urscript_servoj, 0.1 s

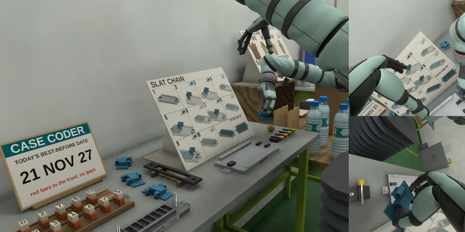R joints 54 55 -33 99 139 -105 -51, 462 -174 104, 21 15 -97, -59 80 0, 24, tips 14 14 91, 13 64 91, 5 38 53. L joints 131 29 -80 88 121 -106 121, 459 -93 336, 0 0 -100, -100 0 0, 81, tips 13 10 103, 18 -89 104, 3 -90 105. Torso joints 238. Base. Camera -29 846 395, 65 -71 -25, -74 -67 -5
servoj([0.9395, 0.9643, -0.5807, 1.7324, 2.4332, -1.8332, -0.8875]) # right
rq_move(179) # right
set_thumb([0.014, 0.014, 0.091]) # right
set_index([0.013, 0.064, 0.091]) # right
set_middle([0.005, 0.038, 0.053]) # right
servoj([2.2850, 0.5121, -1.3936, 1.5420, 2.1165, -1.8433, 2.1143]) # left
rq_move(0) # left
set_thumb([0.013, 0.010, 0.103]) # left
set_index([0.018, -0.089, 0.104]) # left
set_middle([0.003, -0.090, 0.105]) # left
set_torso([0.238])
set_base([0.000, 0.000, 0.0000])

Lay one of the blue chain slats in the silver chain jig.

servoj([1.0373, 0.8280, -0.6807, 1.6716, 2.4668, -1.9161, -0.9386]) # right
rq_move(228) # right
set_thumb([0.014, 0.023, 0.089]) # right
set_index([0.014, 0.055, 0.089]) # right
servoj([2.2853, 0.5126, -1.3933, 1.5437, 2.1163, -1.8428, 2.1154]) # left
set_base([0.000, 0.000, 0.0003])
